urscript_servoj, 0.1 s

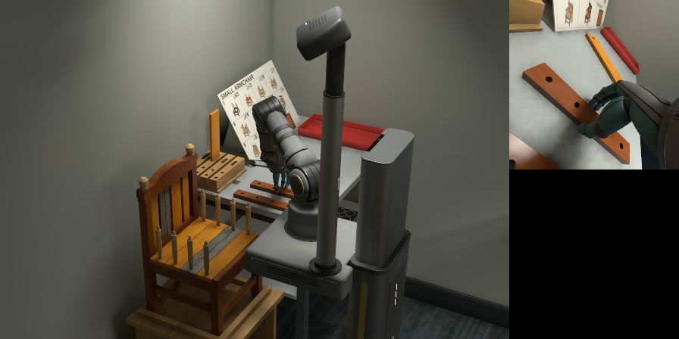R joints 28 57 -23 94 -53 12 104, 362 -414 333, 1 1 -100, -2 -100 -1, 37, tips 11 13 104, 17 62 105, 3 63 106. Torso joints 571. Base. Camera -774 1883 1782, 42 -77 -47, -88 -48 0
servoj([0.4970, 0.9974, -0.3954, 1.6450, -0.9179, 0.2101, 1.8175])
rq_move(139)
set_thumb([0.011, 0.013, 0.104])
set_index([0.017, 0.062, 0.105])
set_middle([0.003, 0.063, 0.106])
set_torso([0.571])
set_base([0.000, 0.000, 0.0000])

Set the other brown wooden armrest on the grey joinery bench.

servoj([0.5419, 0.8753, -0.3391, 1.6906, -0.9003, 0.2737, 1.7233])
rq_move(89)
set_thumb([0.012, 0.005, 0.104])
set_index([0.017, 0.072, 0.105])
set_middle([0.003, 0.073, 0.106])
